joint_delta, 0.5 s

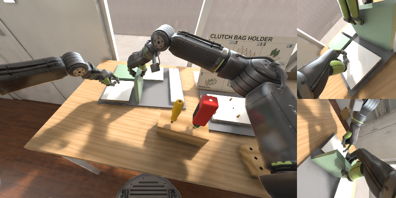R joints 94 17 -81 80 89 -59 -28, 562 52 136, 35 -4 -94, 10 100 0, 13, tips 15 30 124, 24 58 125, 6 58 125, -10 40 66, -22 39 59. L joints 104 53 -107 104 75 -52 38, 541 206 60, 0 0 -100, -94 34 0, 0, tips 33 -78 95, 29 -110 121, 5 -40 64, -10 -37 59, -22 -37 55. Torso joints 286. Base. Head 0 47. Camera 102 2 454, 68 0 -74, 0 -100 0

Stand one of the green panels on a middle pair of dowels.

R539496514483534469493487t501515495i499493497m499493496r500500494l501501496 L500501500503498499502500t500500500i500500500m500500500r500500500l500500500 T501 B500500500 E499500
